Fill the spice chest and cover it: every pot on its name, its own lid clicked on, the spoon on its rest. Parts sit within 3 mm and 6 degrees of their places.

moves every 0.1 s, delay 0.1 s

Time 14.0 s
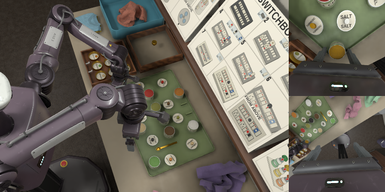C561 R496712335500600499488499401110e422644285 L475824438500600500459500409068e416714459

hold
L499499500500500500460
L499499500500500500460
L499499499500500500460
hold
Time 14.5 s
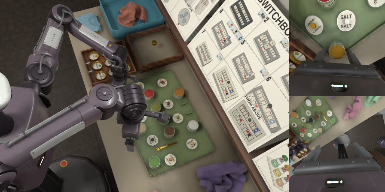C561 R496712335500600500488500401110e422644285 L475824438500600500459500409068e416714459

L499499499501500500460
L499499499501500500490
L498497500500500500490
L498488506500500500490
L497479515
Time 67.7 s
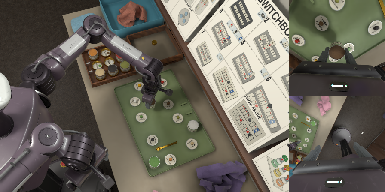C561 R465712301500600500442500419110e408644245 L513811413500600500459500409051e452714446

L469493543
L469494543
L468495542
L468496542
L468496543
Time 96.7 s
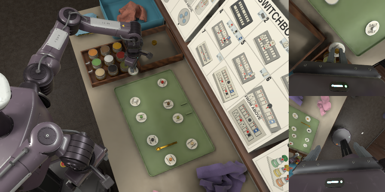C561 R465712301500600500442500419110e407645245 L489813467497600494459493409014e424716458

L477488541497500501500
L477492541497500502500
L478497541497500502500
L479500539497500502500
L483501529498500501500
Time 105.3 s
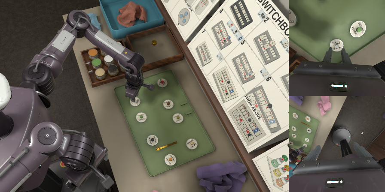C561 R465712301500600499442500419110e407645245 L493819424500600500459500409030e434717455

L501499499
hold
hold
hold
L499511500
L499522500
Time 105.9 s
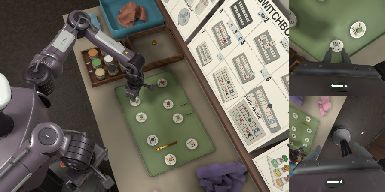C561 R465712301500600500442500419110e407645245 L494819424500600500459500409030e435717455

L499522499
L500515499
L499507499
hold
hold
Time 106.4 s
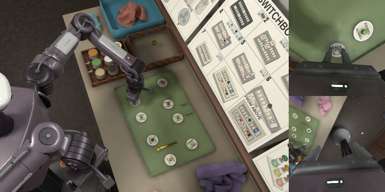C561 R466712301500600500442500419110e407645245 L494828424500600500459500409030e438719453

hold
hold
hold
L498499500
hold
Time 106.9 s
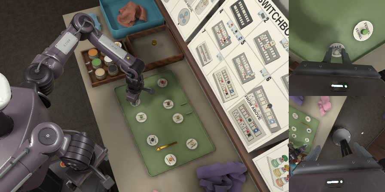C561 R465712301500600500442500419110e407645245 L494828424500600500459500409030e438719453

hold
hold
L499499499500500500470
hold
hold
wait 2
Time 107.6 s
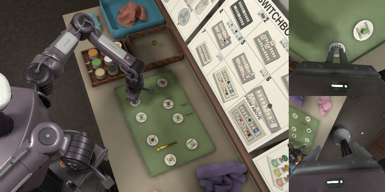C561 R465712301500600500442500419110e407645245 L494828424500600500459500409014e438719454

hold
L497494503
L492484511
L486477521498500501500
L480476531497500502500
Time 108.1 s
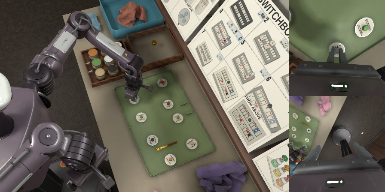C561 R466712300500600500442500419110e407645245 L492824428500600499459500409014e435718455

L477478537496500502500
L476480539496500501500
L475483539497500502500
L475486540497500502500
L475487541497500502500
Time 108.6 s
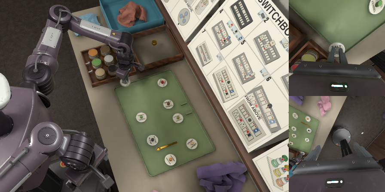C561 R465712301500600500442500419110e407645245 L479814449497600492459492409014e416715459

L475488542497500502500e482501500
L474490542496500502500e487500501
L474492541496500501500e492494499
Re504497499 L474495542497500501500e499490500
L474498542497500502500e506491500
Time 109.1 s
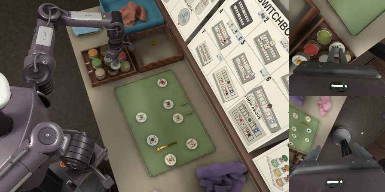C561 R465712301500600499442500419110e407644245 L465808473494599485459484410014e406713459

L477503537498500502500
L482509529499500501500
L489509518499500500500
L494504507
hold
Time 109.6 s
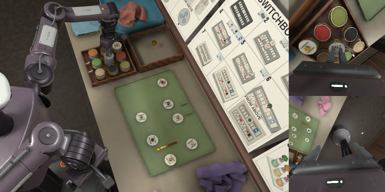C561 R465712301500600500442500419110e407645245 L456812488492598481459479411014e410711459

hold
hold
hold
L499507499
L499513499501500500500
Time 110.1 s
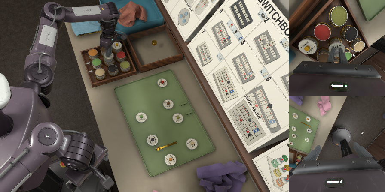C561 R465712300500600500442500419110e407645245 L456812489492598481459479411014e410711459

L497510496504500499500
L496503493507500497500
L496501494511500494500
L497503497514500493500
L499509499509500496500
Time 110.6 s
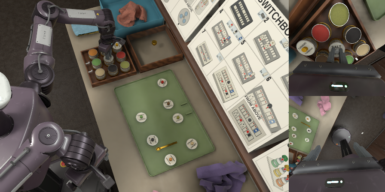C561 R465712301500600500442500419110e407645245 L455817487498600495458494409014e403709459

L500513500503500499500
L499513501
hold
hold
L499511500
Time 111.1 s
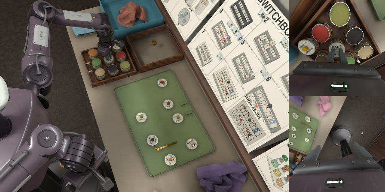C561 R465712300500600500442500419110e408644245 L456818487501600501459501409014e400708459

L499509500
L499502500
L499495500
L499494500
hold
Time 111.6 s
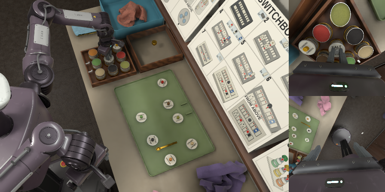C561 R466712301500600499442499419110e408645245 L456818488500600500458500409014e399708459

hold
hold
hold
hold
L499502500500500500516
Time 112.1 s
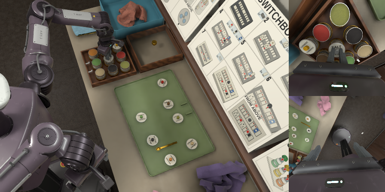C561 R465712300500600500442500419110e407645245 L456817487500600500458500409014e399707459

L499503499
L499502499
hold
hold
hold
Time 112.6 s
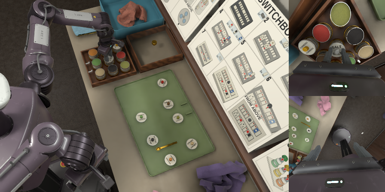C561 R465712301500600500442500419110e407645245 L456818488500600500458500409030e400708459

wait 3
L511495493499500499500
L524490487499500498500
L536490483499500497500
L543493480499499496500
L546495478498499496500
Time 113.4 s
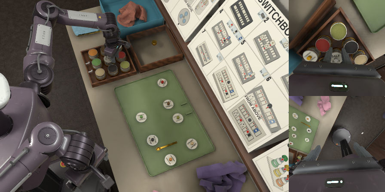C561 R465712301500600500442500419110e407645245 L468815482504600498459500409030e403709459

L546496478498500495500
L546497479498500495500
L546498479498500495500
L546499478498500495500
L546500478498500495500
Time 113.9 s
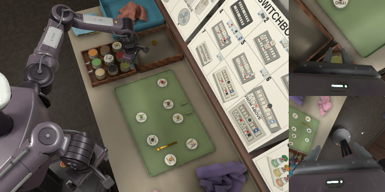C561 R465712301500600500442500419110e407645245 L492814472511599495459500409030e418714459

L546500478498500495500
L546501478498500495500
L545503478498500495500e537508489
L544504479499500496500
L538505483499500496500
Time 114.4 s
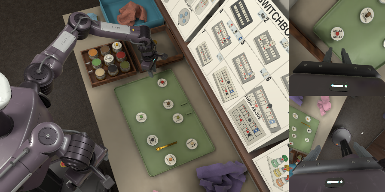C561 R465712301500600500442500419110e407645245 L518816460520598490459499409030e435719455

L527509486
L514505492500500498500
hold
L498499500
hold
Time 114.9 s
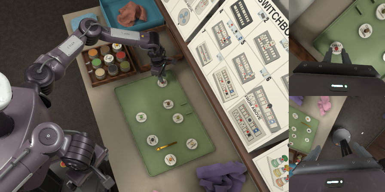C561 R465712301500600500442500419110e407645245 L531818454524597489459500409030e446722449

L499501499
L499511499
L498521500
L498521500
L498514500
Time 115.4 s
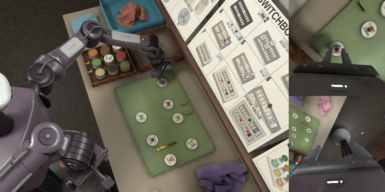C561 R465712300500600500442500419110e407645245 L531824454524597489459500409030e447724448

L499506499
hold
L498499499
hold
L499499499500500500470
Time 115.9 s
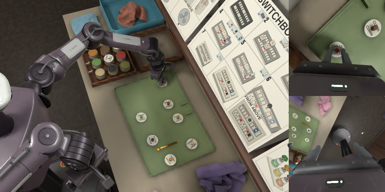C561 R465712300500600500442500419110e407645245 L530828455524597489459500409030e448726447

hold
hold
hold
hold
hold
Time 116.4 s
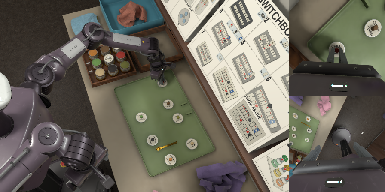C561 R465712301500600500442500419110e407645245 L531828454524597489459500409014e448726447

L498496500
L493487503
L487477508499500501500
L477472514497500501500
L469472519496500502500
L465475523496500502500
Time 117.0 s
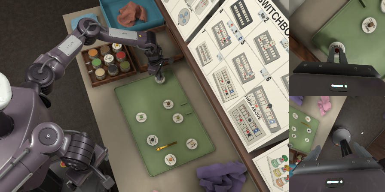C561 R466712300500600500442500419110e407645245 L525820458523597488459498409014e442722451

L463479524496500502500
L462483525496500502500
L463485525496500502500
L462488526497500501500
L460492527497500501500
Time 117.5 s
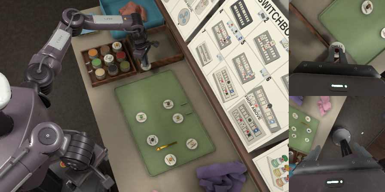C561 R465712301500600500442500419110e407645245 L508810471520596481459491409014e427716457

L459496526496500502500
L460499526496500502500
L460503527496500502500
L461505526497500502500
L467507522498500501500
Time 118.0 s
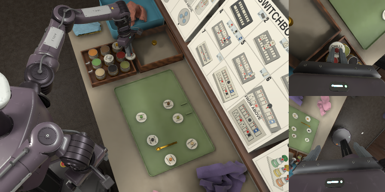C561 R465712301500600500442500419110e407645245 L484808488517595474460482410014e420714459

L474507517499500501500
L485504508
hold
L499499499
hold
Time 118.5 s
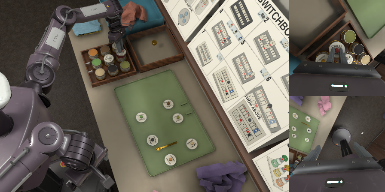C561 R465712301500600500442500419110e407645245 L473812495515595471460479411014e420715459

hold
L498507499
L497513498500500499500
L495510496503500498500
L495503493507500497500e473491503
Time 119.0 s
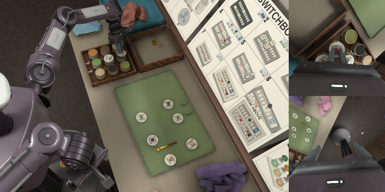C561 R465712301500600500442500419110e407645245 L473815495515595471460480411014e420715459

L496500494512500495500
L497503497514500493500
L498509499509500495500
L500513500
L499512501
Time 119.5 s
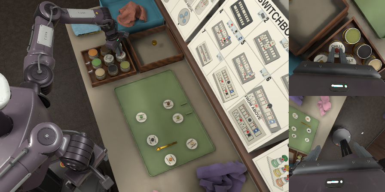C561 R465712300500600500442500419110e407645245 L472817494525596489459500409014e404710459

hold
hold
hold
L498503500
L498495500
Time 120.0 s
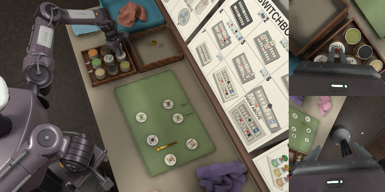C561 R465712300500600500442500419110e408645246 L472817494525596489459500409014e406711459

L499494500
hold
hold
L498496499
hold
